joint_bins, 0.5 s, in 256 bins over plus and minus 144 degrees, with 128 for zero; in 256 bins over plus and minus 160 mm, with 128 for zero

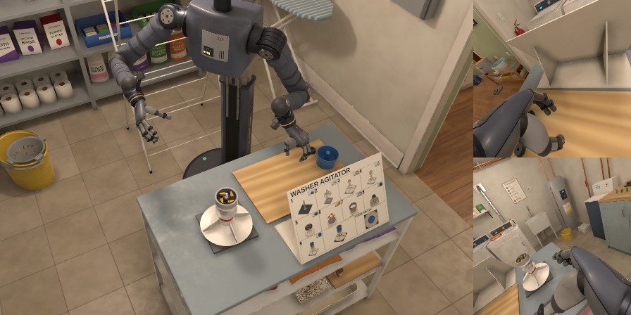R joints 32 43 -39 116 -113 41 -119, 503 -34 290, -12 88 -47, 99 13 0, 96, tips 15 -12 123, 21 106 124, 4 106 125, -13 107 122, -28 104 102. L joints -24 20 23 141 -7 -108 80, 286 445 145, 17 -2 -99, 1 -100 2, 45, tips 15 -17 124, 24 -77 125, 6 -78 125, -10 -41 66, -22 -39 60. Torso joints 784. Base. Camera 1506 731 1455, -62 -28 -73, -43 90 2

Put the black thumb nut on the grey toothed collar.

128 128 128 128 128 128 128 255 128 128 128 128 128 128 128 128 128 128 128 128 128 128 128 110 120 138 130 129 132 136 123 128 128 128 128 128 128 128 128 128 128 128 128 128 128 128 127 128 128 128
